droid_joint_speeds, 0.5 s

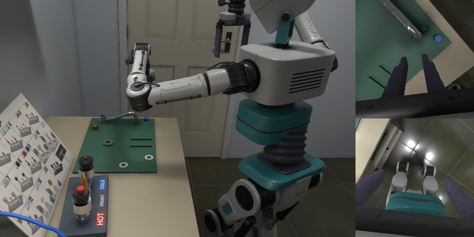R joints 133 6 -86 90 -47 98 -92, 302 40 362, 0 0 -100, 0 -100 0, 128. L joints 56 62 -45 100 77 -107 57, 447 385 105, -1 0 -100, 46 -89 -1, 31. Torso joints 331. Base. Camera -692 910 685, 76 -48 -45, -51 -86 6

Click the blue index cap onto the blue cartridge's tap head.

[0.00, 0.00, 0.00, 0.00, 0.00, 0.00, 0.00, 0.00, 0.05, -0.42, -0.16, -0.36, -0.27, 0.11, -0.06, 0.76, 0.000, 0.000, 0.000, 0.000]
